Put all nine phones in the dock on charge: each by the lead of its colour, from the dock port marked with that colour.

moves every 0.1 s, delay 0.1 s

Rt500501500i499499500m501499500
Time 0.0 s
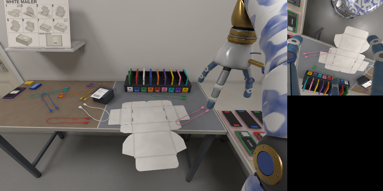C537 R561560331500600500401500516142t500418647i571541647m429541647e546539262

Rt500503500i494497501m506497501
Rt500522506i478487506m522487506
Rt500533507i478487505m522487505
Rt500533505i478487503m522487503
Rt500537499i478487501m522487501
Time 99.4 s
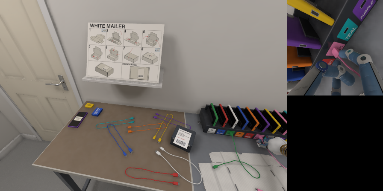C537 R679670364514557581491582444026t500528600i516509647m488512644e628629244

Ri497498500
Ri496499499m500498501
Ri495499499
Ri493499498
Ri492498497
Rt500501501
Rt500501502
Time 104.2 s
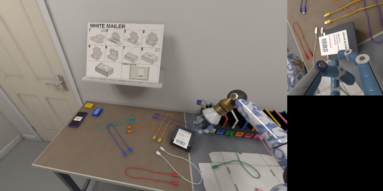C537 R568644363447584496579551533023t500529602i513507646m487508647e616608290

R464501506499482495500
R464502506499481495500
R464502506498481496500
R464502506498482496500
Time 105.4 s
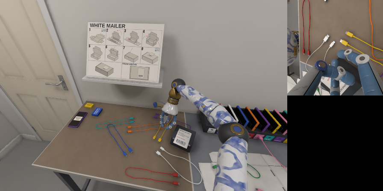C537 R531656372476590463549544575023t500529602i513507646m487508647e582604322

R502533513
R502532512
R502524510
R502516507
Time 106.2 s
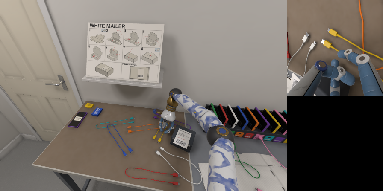C537 R532671378475590463549544575023t500529602i513507646m487508647e578613325

R500500500
R497502497498498501500
R495504493495496502500
R493507490493495503500
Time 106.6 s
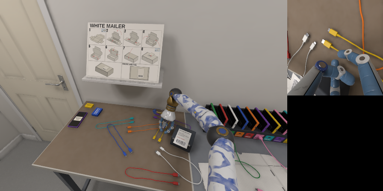C537 R532671377475589461547546575023t500529602i513507646m487508647e576614326

R493510490493494504500
R495511493495496503500
R497510496498498501500
R498509497
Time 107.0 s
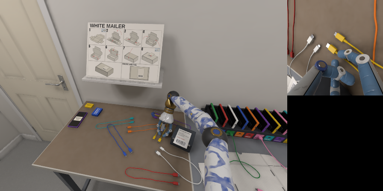C537 R529675373474584452540554574023t500529602i513507646m487508647e574618327

R499509497
R499506498
hold
Ri500502501m499502501
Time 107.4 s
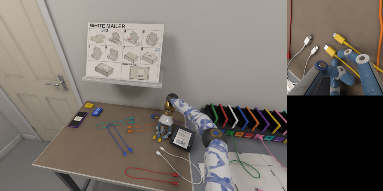C537 R529678373475584452540554574022t500529602i513507646m487506646e574619327

Ri500503501m498503501
Ri501504501m498505501
R499499498i501505502m498506501
R498498497t500499498i502505502m497506501
R498500497i503504502
R499503499
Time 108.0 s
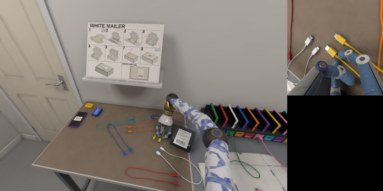C537 R528677372475584452540554574025t500528601i513510647m486511647e575619327

hold
Ri501497499m501496500
Rt500500501i502497500m501494501
Ri502496500m503492501
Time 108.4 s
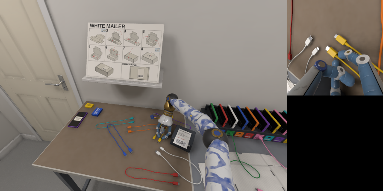C537 R528678372475584452540554574022t500528601i513507646m487507646e575619327

Rt500501502i494495499m504495500
Ri490495495m512495494
Rt500500501
R500500500t500499498
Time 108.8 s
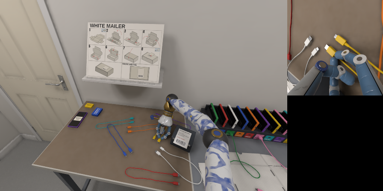C537 R528678372475584452540554574012t500529603i508502644m494501644e575619327

Rm505499497
hold
hold
hold
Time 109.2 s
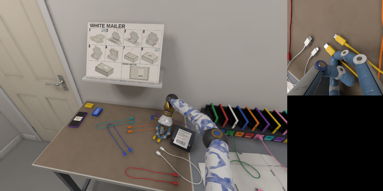C537 R528678372475584452540554574012t500528600i508501643m494500643e575619327

Rt500501501m504500498
hold
hold
hold
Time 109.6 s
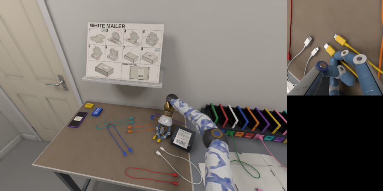C537 R528678372475584452540554574012t500528601i508501643m494500643e575619327

R500497500t500499498
R500494500
R500490499
R500487499
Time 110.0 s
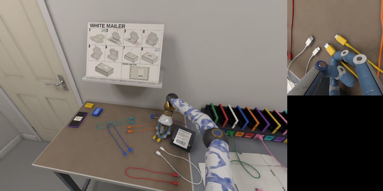C537 R528676372475584452540554574011t500528599i508501643m494500643e575618327

R500488500t500500501
R500492500
R500496500
hold
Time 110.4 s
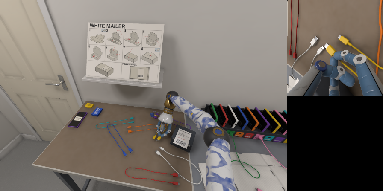C537 R528672372475584452540554574011t500528601i508501643m494500643e575616326

hold
hold
R500497500
R500494500
R500488500
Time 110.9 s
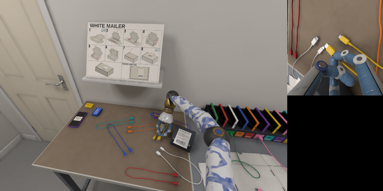C537 R528671372475584452540554574011t500528600i508501643m494500643e575615326

R500483499
R499478493500503501500
R498476485500506502500
R497477473501511503500
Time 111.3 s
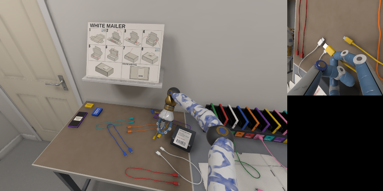C537 R527663369472584454543554572011t500528600i507501643m494500643e580611324

R495480463501515504500
R496480462501517505500
R497479468501518506500
R501476482502518506500
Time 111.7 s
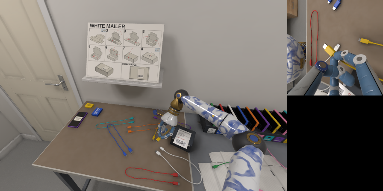C537 R525653353455583467557555561011t500528600i507501643m494501643e599605310

R504472494502518506500
R506470501501518506500
R506470503501518506500
R507470504501518506500
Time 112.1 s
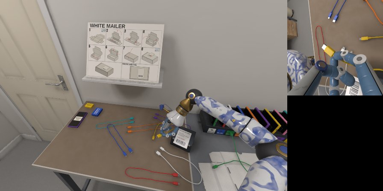C537 R527642354443580481566558547011t500528600i507501643m494501643e608600299

R506470504502518505500
R506470503502518505500
R506470503502518505500
R506470503502518505500
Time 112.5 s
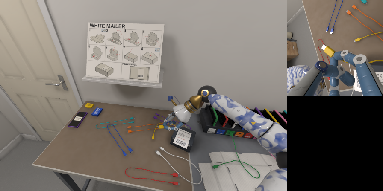C537 R530627356434575502573562528011t500528601i507501643m494501643e613594288

R505470503502518505500
R506470503502517506500
R506470504502517506500
R505471504502518505500
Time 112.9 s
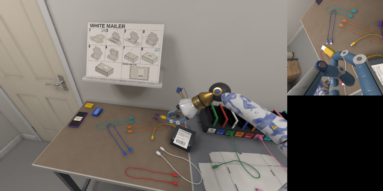C537 R532614358432570522573568511011t500528600i507501643m494501643e615588277

R505470503502518505500
R505470503502518505500e502491479
R506470503502518505500e501492481
R505470503502517505500
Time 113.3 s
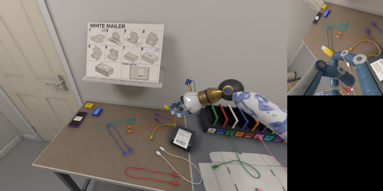C537 R534602360435565540569572495011t500528600i507501643m494501643e616582268

R504470503502517505500
R504470503502518505500
R505470503503518505500
R505470504503518505500
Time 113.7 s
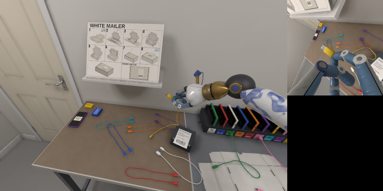C537 R537588362445558560559578479011t500528600i507501643m495501643e611572258

R505470504502518505500
R504471504502518505500e475471475
R504470504503518505500e471470475
R503470504503518505500e471474479
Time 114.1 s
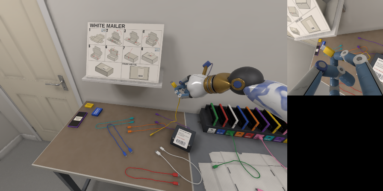C537 R539576364458554573548582468011t500528600i507501643m495501643e601560247

R504471504502517505500e475480485
R504470504502517505500e473481487
R504471504502517504500e469480487
R503477503502514503500e474484491
